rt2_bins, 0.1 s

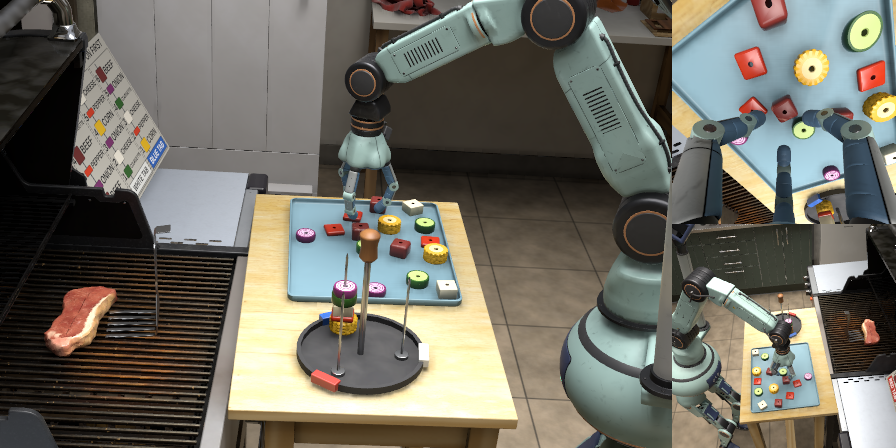R 489 -26 1021, 0 1 -100, -81 59 1, 49, tips 0 -32 146, 28 16 146, -28 16 146. Base. Camera 18 1499 1832, 28 -83 -47, -94 -35 6

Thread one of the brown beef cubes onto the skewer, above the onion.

0 127 128 128 128 128 128 168 128 128 128 128 128 128 128 128 128 128 128 128
